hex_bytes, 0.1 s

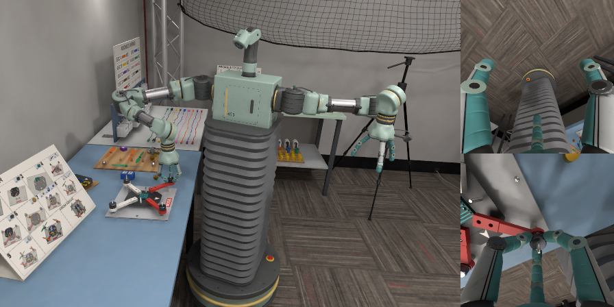R -223 738 1334, 5 100 6, 84 -8 54, 22, tips 0 -18 146, 17 10 146, -17 9 146. L 583 506 1154, 0 100 0, -20 0 -98, 142, tips 0 82 147, 71 -41 147, -71 -41 147. Base. Camera 810, 3 41 91, 100 -6 0

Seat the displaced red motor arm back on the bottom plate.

7FD7FF81F8008017F2F29800800800800800800800800800800800800800800800000800800800800800800800800800800800800
